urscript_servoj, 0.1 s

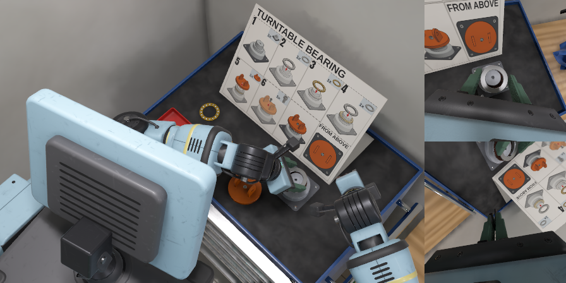R joints 101 70 -79 121 -106 75 -91, 478 -316 196, 56 10 -82, 46 78 41, 5. L joints 81 -2 -75 86 -133 75 41, 481 -168 88, 44 -41 -80, -68 -73 0, 59. Torso joints 511. Base. Camera -36 -322 1332, 35 28 -89, 53 -85 -6
servoj([1.7706, 1.2204, -1.3807, 2.1117, -1.8484, 1.3043, -1.5876]) # right
rq_move(244) # right
servoj([1.4066, -0.0288, -1.3171, 1.5054, -2.3279, 1.3051, 0.7142]) # left
rq_move(119) # left
set_torso([0.511])
set_base([0.000, 0.000, 0.0000])

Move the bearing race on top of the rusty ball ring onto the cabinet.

servoj([1.7707, 1.2204, -1.3806, 2.1126, -1.8484, 1.3050, -1.5867]) # right
rq_move(254) # right
servoj([1.4067, 0.0046, -1.3155, 1.6399, -2.3213, 1.3623, 0.7579]) # left
rq_move(133) # left
